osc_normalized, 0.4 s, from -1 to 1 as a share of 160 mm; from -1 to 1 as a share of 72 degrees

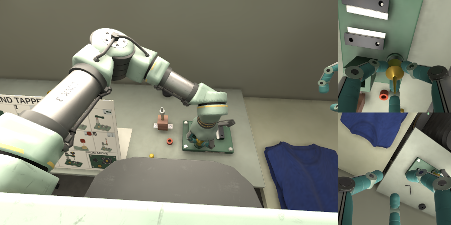R 360 -393 350, 0 0 -100, 0 100 0, 45, tips 0 -31 147, 26 15 146, -26 15 146. L 360 -107 66, 1 -3 -100, -77 -63 1, 24, tips 0 20 146, 17 -10 146, -17 -10 146. Base. Head 3 56. Camera 97 0 648, 55 3 -83, 5 -100 0

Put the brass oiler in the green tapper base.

[0.000, 0.000, 0.000, 0.000, 0.000, 0.000, 0.36, 0.000, 0.000, 0.000, 0.000, 0.000, 0.000, 0.000, 0.000, 0.000, -0.004, -0.001, -0.061, 0.000, 0.000, 0.000, 0.87, 0.000, 0.000, 0.000, 0.000, 0.000, 0.000, 0.000, 0.000, 0.000, 0.000, 0.000, 0.000, 0.000, 0.000]
